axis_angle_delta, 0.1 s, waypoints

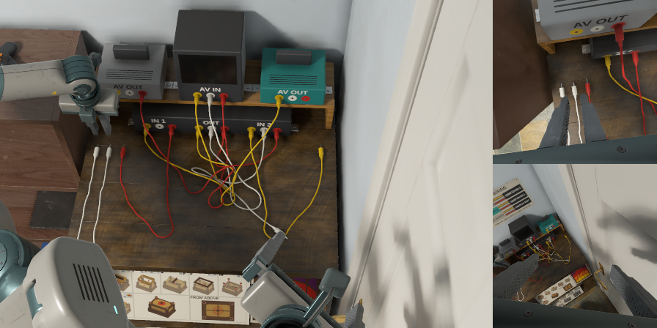R 303 -220 677, 66 30 -69, 5 -93 -36, 128. L 494 560 126, 13 12 -98, 63 -78 -1, 20. Base. Camera -41 -419 1527, 41 38 -83, 66 -75 -1

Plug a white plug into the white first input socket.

right position: 0.2 0.0 -0.1; rotation: -0.28 0.90 0.33 0.4
left position: 0.4 0.7 -5.0; rotation: -0.18 0.97 -0.13 0.4
base: 0.0 0.0 0.0
